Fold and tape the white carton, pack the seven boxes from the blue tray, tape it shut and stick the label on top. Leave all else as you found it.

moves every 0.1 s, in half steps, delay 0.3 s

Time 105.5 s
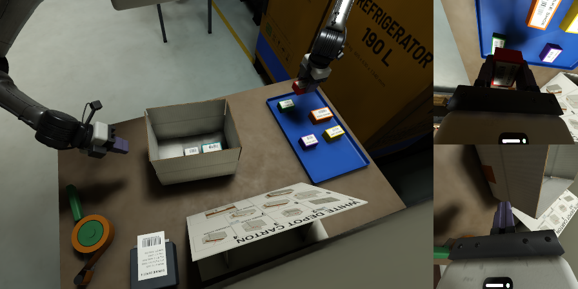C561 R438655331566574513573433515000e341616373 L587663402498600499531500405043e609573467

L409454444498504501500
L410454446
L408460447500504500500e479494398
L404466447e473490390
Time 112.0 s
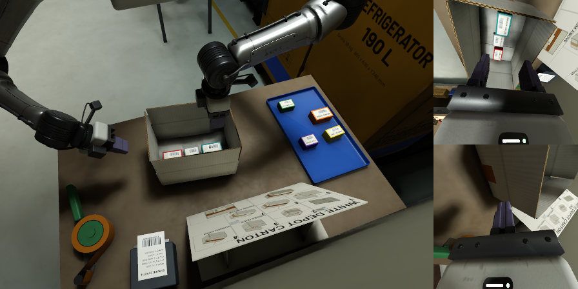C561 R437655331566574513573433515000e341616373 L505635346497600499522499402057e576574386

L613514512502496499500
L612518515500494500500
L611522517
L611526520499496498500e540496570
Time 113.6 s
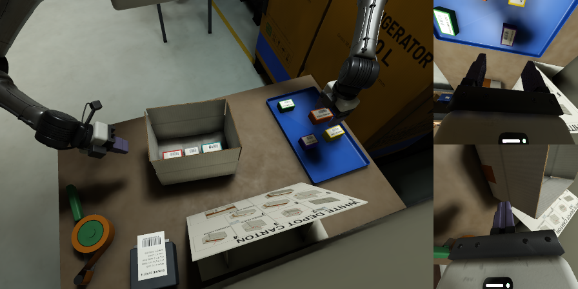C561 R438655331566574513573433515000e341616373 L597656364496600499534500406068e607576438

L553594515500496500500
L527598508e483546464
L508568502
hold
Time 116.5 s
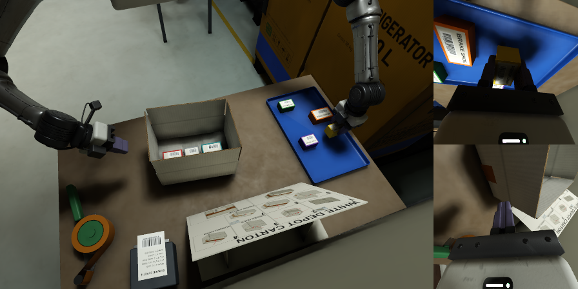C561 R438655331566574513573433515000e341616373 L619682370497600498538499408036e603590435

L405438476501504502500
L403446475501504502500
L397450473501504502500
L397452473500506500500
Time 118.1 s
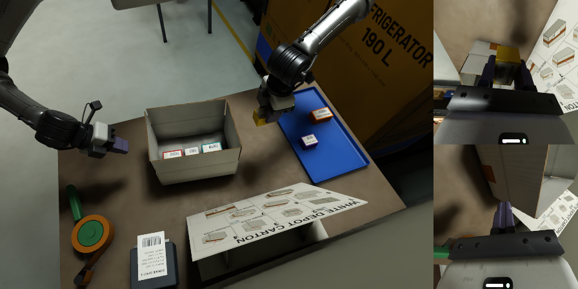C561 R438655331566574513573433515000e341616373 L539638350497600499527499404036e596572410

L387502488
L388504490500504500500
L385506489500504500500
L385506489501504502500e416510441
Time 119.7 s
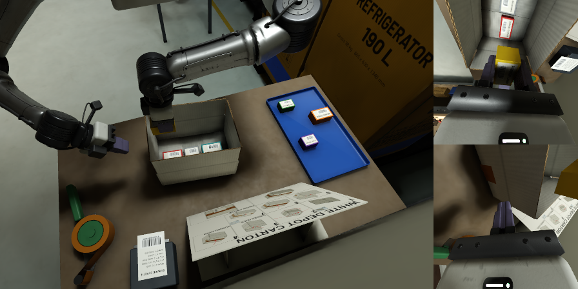C561 R438655331566574513573433515000e341616373 L467640342497600499519500402036e545578369

L499604503
L501600502e484552509
L502600499
L500598500
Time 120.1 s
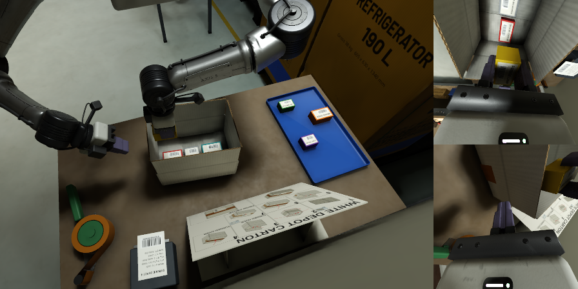C561 R438655331566574513573433515000e341616373 L467650342497600500519501402036e543584370

L498600501
L500594500
L502574499
L500548500498502501514
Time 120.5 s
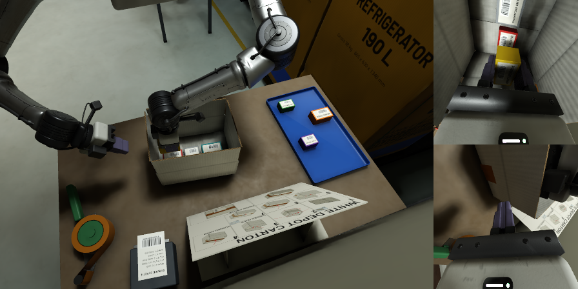C561 R438655331566574513573433515000e341616373 L467672342497600500519501402036e540595372

L500524500
L502508499499500498500
hold
hold
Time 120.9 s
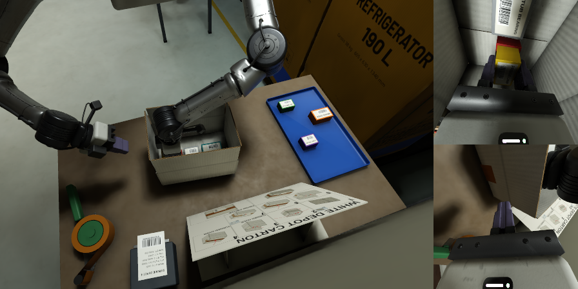C561 R438655331566574513573433515000e341616373 L467685342496600500519500402036e536605375

hold
hold
hold
hold
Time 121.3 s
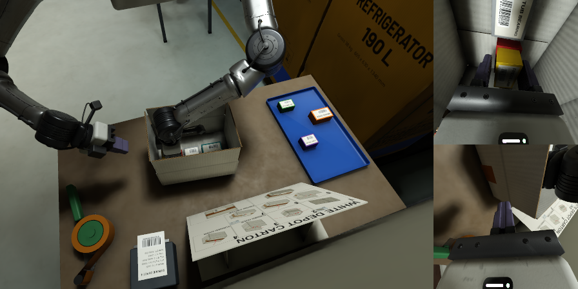C561 R437655331566574513573433515000e341616373 L467686342497600499519500402050e535606375

L500452500e514468488
L500406500e525440480
L501382497e530430479
L500384500e528434485
L499382503e525434487
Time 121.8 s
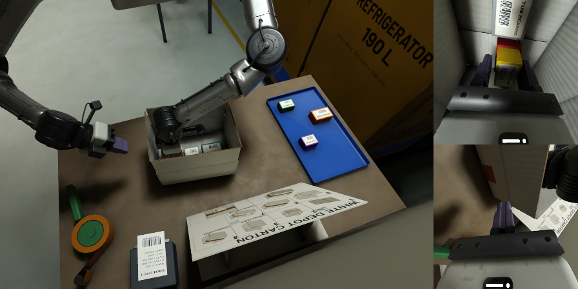C561 R437655331566574513573433515000e341616373 L467683343497600499519500402050e536603375

L501382502e521434489
L512384501e526434493
L528394501e538432500
L559418505
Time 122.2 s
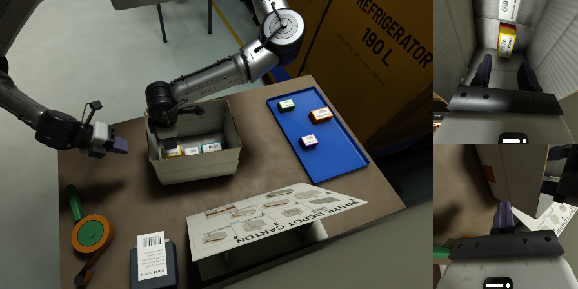C561 R437655331566574513573433515000e341616373 L467658342497600499519499402050e542589371

L588446507
L608476510502498499500
L613500512502496499500
L617512510
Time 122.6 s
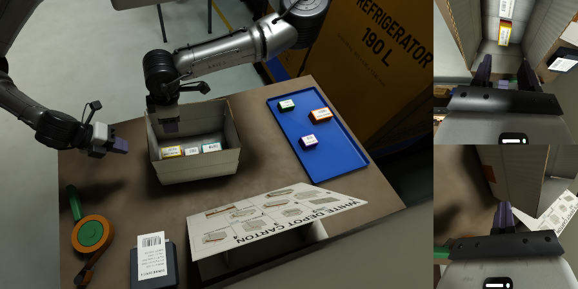C561 R437655331566574513573433515000e341616373 L473637343497600499519499402050e550576371

L616514508500496500524e587492560
L616512508500496500500
L615512511502496499500
L615514511501496497500
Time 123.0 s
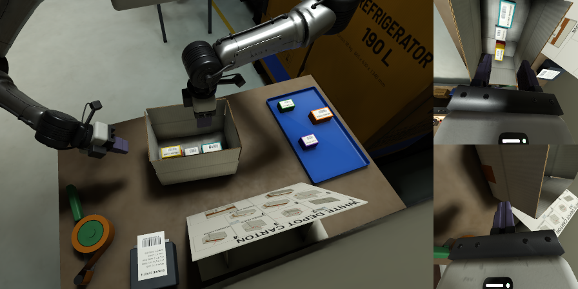C561 R438655331566574513573433515000e341616373 L497634345497600499521500402050e570574381

L614514509501496497500
L612516510499496498500
L613520512500494500500e551498570
L612528515e546496568
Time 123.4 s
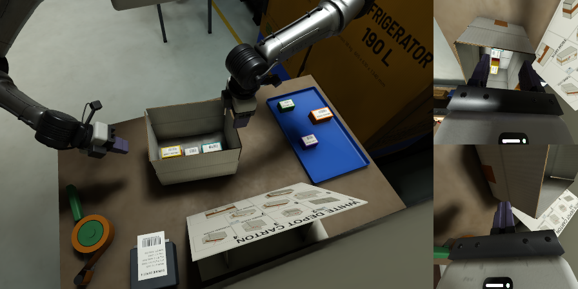C561 R438655331566574513573433515000e341616373 L521637347498600499523500403061e586573396

L609534517501496497500
L605542518501496497500
L603548519501496497500
L603552522499496498500
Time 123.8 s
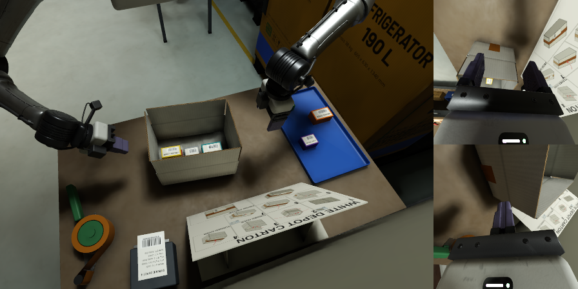C561 R438655331566574513573433515000e341616373 L544641350498600499526500404074e596573410

L600552521499496498500
L600554521500496500500e513512536
L597558520500496500500
L586568517499496498500
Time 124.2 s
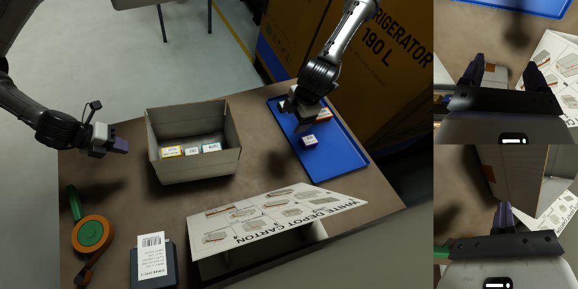C561 R438655331566574513573433515000e341616373 L566651354499600500529500404074e602576422

L569584515501496497500
L544600510
L523602506
L508568502
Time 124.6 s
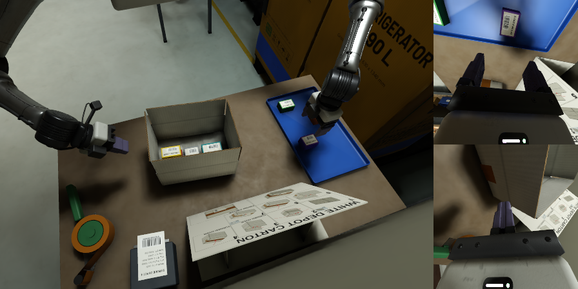C561 R438655331566574513573433515000e341616373 L587664359499600500532500405074e604580429

L502524499
hold
hold
hold
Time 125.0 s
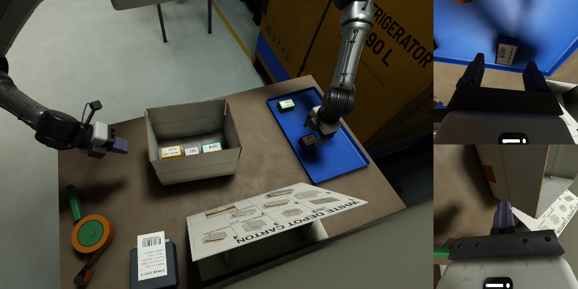C561 R437655331566574513573433515000e341616373 L593683361500600501533501406074e601589427

hold
L497500499
hold
hold
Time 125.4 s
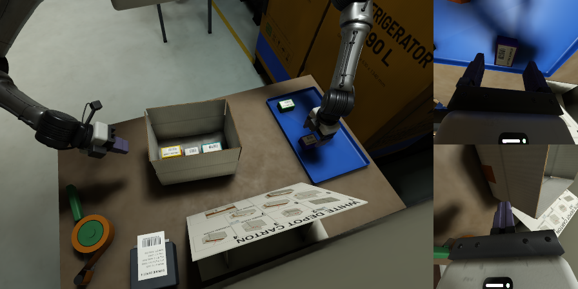C561 R438655331566574513573433515000e341616373 L593683361500600500533500406074e601589427

hold
L500532500e491512487
L498562501e481530478
L496564502e481534481
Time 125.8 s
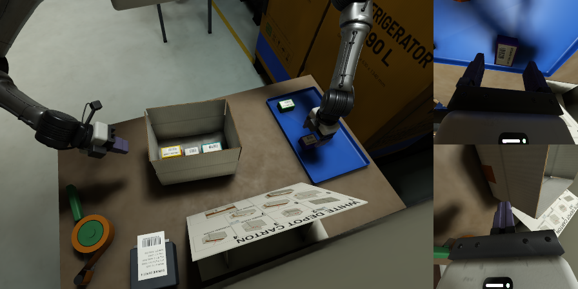C561 R438655331566574513573433515000e341616373 L593683360500600500533500406074e601589427

L498544501
L503520501
hold
hold
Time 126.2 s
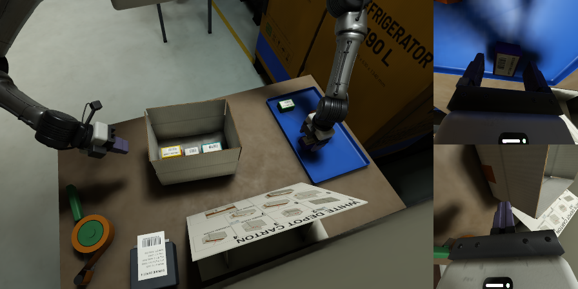C561 R437655331566574513573433515000e341616373 L593692361500600500533501406074e598594423

L500500500500500500460
L500500500500500500460
L500500500500500500460
hold
hold
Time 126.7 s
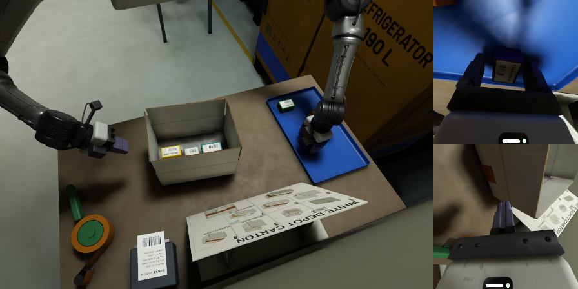C561 R438655331566574513573433515000e341616373 L593695361500600500533500406074e598596423

L500500500500500500466
hold
hold
hold
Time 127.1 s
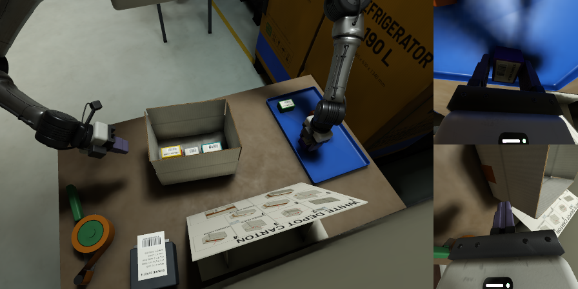C561 R438655331566574513573433515000e341616373 L593695361500600500533500406051e597596423

hold
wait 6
L497456499
L492412498
L483388493
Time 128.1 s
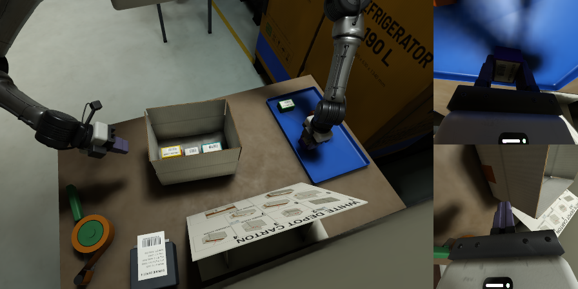C561 R438655331566574513573433515000e341616373 L593695361500600500533500406042e597596423

L466394491500502500500e521444518
L448402487500504500500e514450504
L434410483501504502500e506460494
L424420482501504502500e499468480
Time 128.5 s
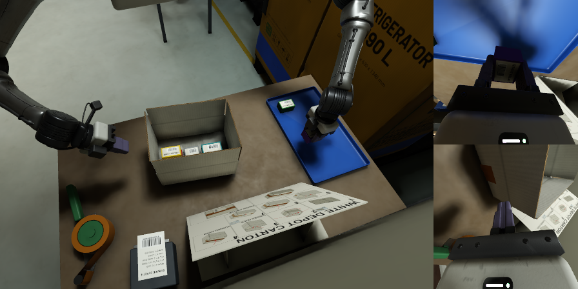C561 R438655331566574513573433515000e341616373 L590677360500600500533500406042e602588427

L414428480500504500500
L410434480500504500500
L409436478501504502500
L407442479501504502500
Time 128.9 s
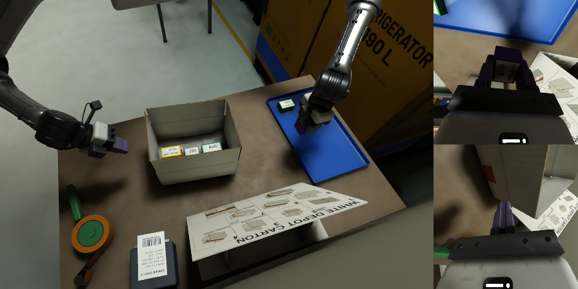C561 R438655331566574513573433515000e341616373 L576660357500600500530500405042e603579426

L404448481500504500500
L400456483500504500500e471480443
L397462485500504500500
L395470486500504500500
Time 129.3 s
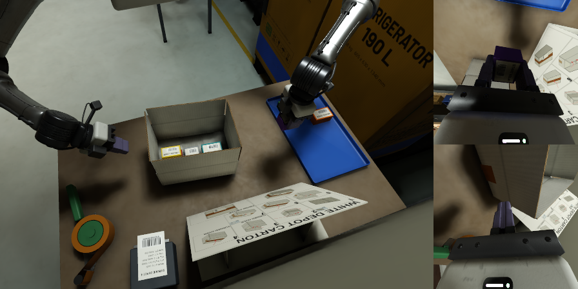C561 R438655331566574513573433515000e341616373 L557647352500600500527500404042e600575418

L392480490501504502500
L391490491501504502500
L389496492500504500500
L388502494500504500500e434506431
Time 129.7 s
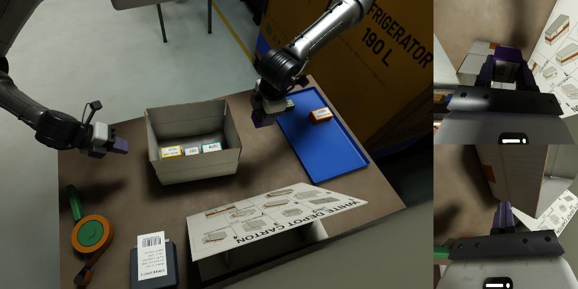C561 R438655331566574513573433515000e341616373 L535640349500600500525500403042e593573405

L388504494500504500500e427504432
L391506495500504500500
L391506495501504502500
L389506496501504502500
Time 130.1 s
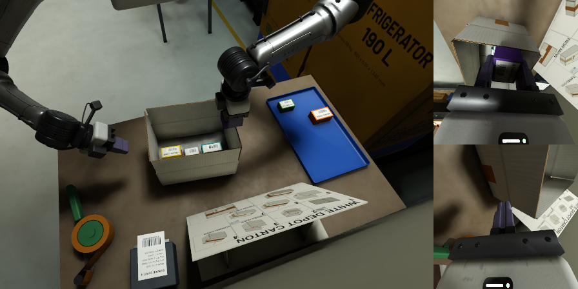C561 R438655331566574513573433515000e341616373 L512639347500600500522500402042e581574391

L397504494
L435504497
L477502499
hold
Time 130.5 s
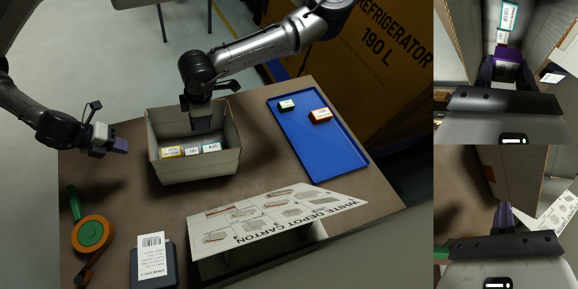C561 R438655331566574513573433515000e341616373 L492640346500600501519501402042e565577379

hold
hold
hold
L500542500
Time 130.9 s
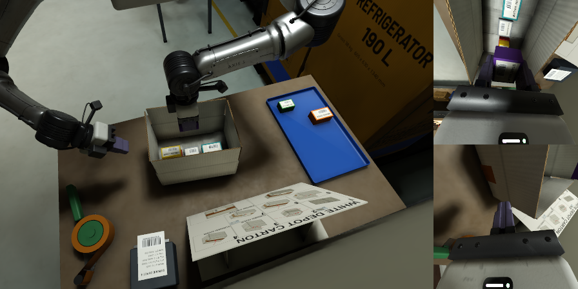C561 R438655331566574513573433515000e341616373 L483641346500600500519500402042e558578375

L503586501e488544502
L499608503e485558506
L500606500e483556507
L500606500
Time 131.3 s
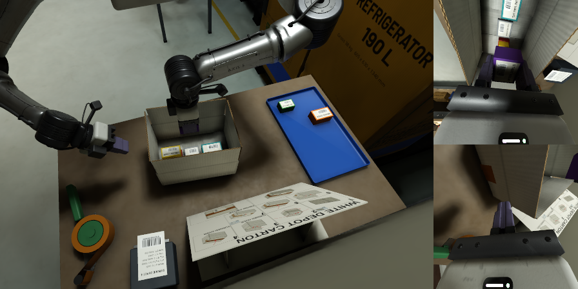C561 R438655331566574513573433515000e341616373 L483643345500600500519500402042e558580375

L501606502
L501604502
L500600500
L500578500
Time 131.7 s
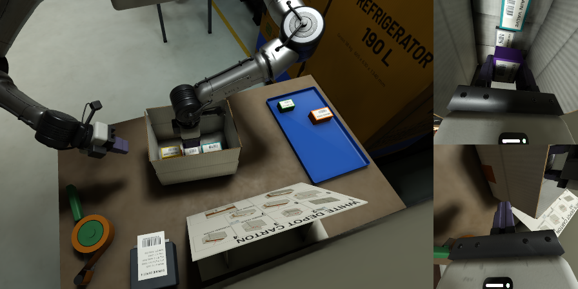C561 R438655331566574513573433515000e341616373 L483669345500600501519501402042e554592376

L500550500497500499514
L502522499
L502506499500500500500
hold
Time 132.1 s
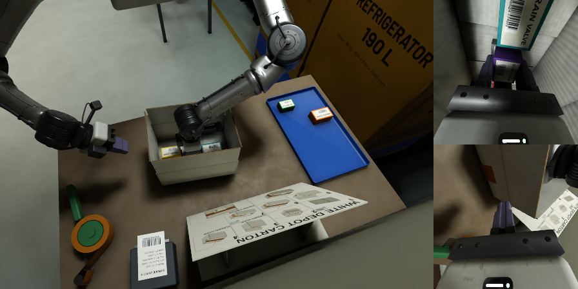C561 R437655331566574513573433515000e341616373 L483687346500600501519501402042e549605379

hold
hold
hold
hold
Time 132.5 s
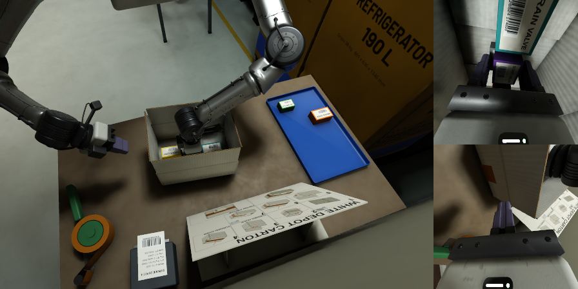C561 R438655331566574513573433515000e341616373 L484689346500600500519500402056e548606380

hold
L500454500e512468489
L500408500e525442482
L501384497e529430482
L500386500
L498386501
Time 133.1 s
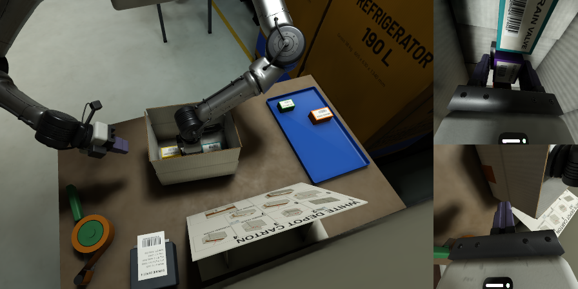C561 R437655331566574513573433515000e341616373 L483686346500600500519500402056e549604379

L500386500
L504388500
L511390503e523430497
L536402508
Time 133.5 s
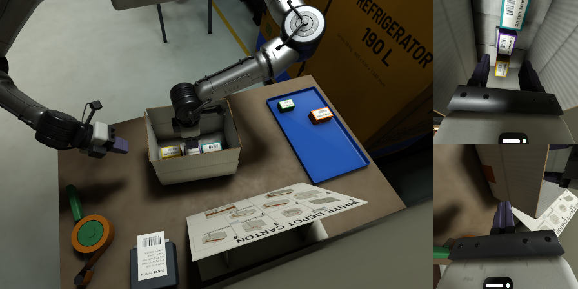C561 R437655331566574513573433515000e341616373 L483662346500600500519500402056e555590376

L564420513
L589458522502500495500
L603488527502498492500
L610508527503496489500
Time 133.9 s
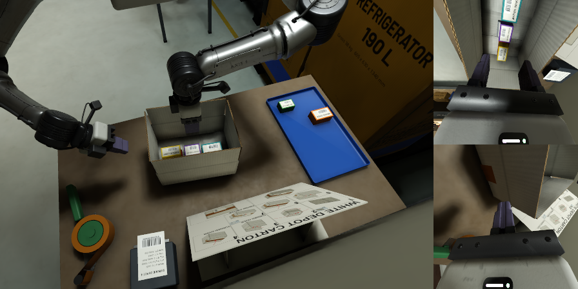C561 R437655331566574513573433515000e341616373 L486640346500600500519500402056e561576376

L612514526505496488522
L612516526504498486500e563490557
L613516528504498486500e559484559
L610516527502496487500
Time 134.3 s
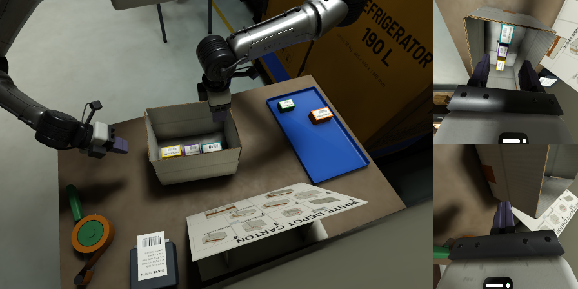C561 R437655331566574513573433515000e341616373 L507635351505600501520500402056e577572387

L609518530503496489500
L607522534503498489500
L606526536502498487500
L603530540504496486500
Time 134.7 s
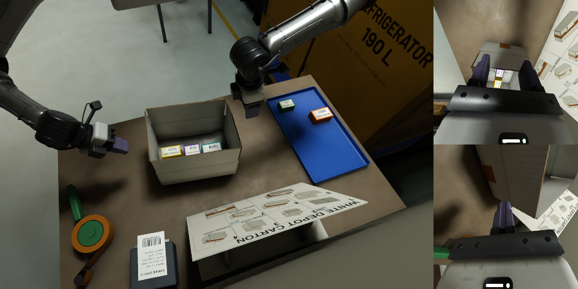C561 R438655331566574513573433515000e341616373 L527638357512599503522501402056e589570399

L601534541504496486500e535500565
L600534542502496487500e529500562
L598534543502498487500e528502565
L599536545502498487500e524508566
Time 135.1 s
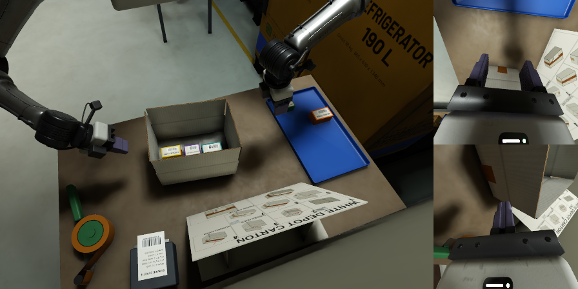C561 R438655331566574513573433515000e341616373 L553643365522597506525501403065e599571414

L600536546502496487500e521508564
L601534544503496489500e518502559
L601536544503496489500
L599534545502496487500
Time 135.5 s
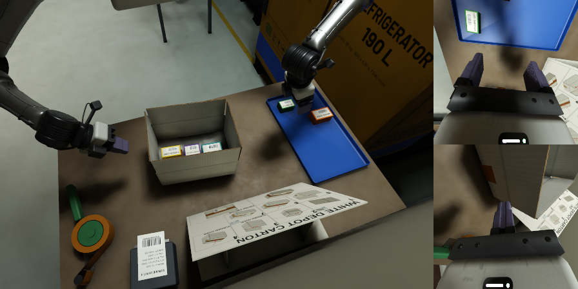C561 R438655331566574513573433515000e341616373 L573651374530595509526501404078e605571428

L593540543502498487500
L584558539504498486500
L572574532502498487500
L548592522502498492500e491534480
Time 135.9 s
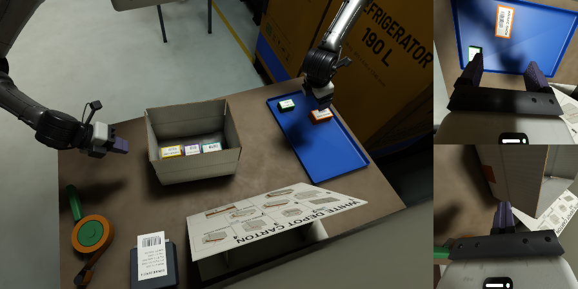C561 R438655331566574513573433515000e341616373 L594658384537592512529500404078e608572441

L526596511e486540462
L508564502499500498500
L500524500
hold
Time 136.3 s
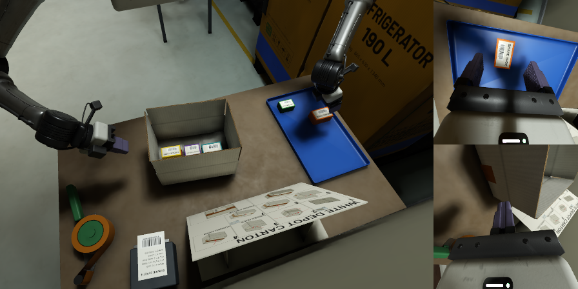C561 R438655331566574513573433515000e341616373 L609673391544589515531501405078e608578442

hold
hold
hold
L499500498
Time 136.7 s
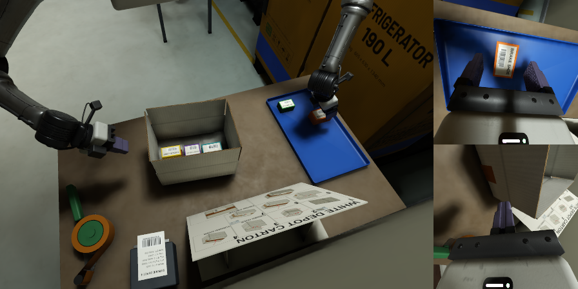C561 R438655331566574513573433515000e341616373 L611681392545588515531500405078e606582439

hold
hold
hold
L500532500
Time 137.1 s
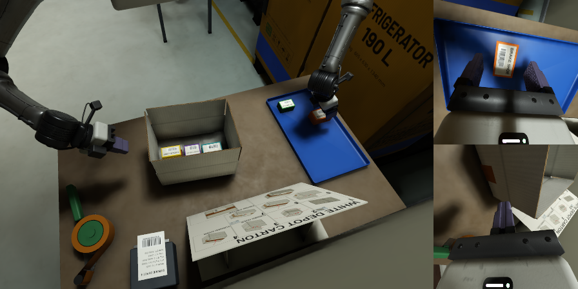C561 R438655331566574513573433515000e341616373 L611681391545588515531500405078e606582439

L499562498
L497564499e485546485
L498542501e490536498
L501520502e496518500
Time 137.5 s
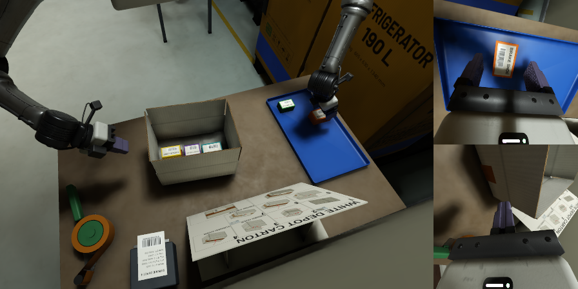C561 R438655331566574513573433515000e341616373 L611683391545588515531500405078e606583438

hold
hold
L500500500500500500460
L501500502500500500460
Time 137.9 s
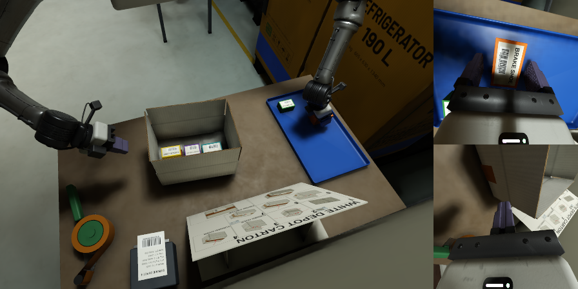C561 R437655331566574513573433515000e341616373 L610693391545588515531500405078e604590435

L501500502500500500460
hold
L500500500500500500465
hold
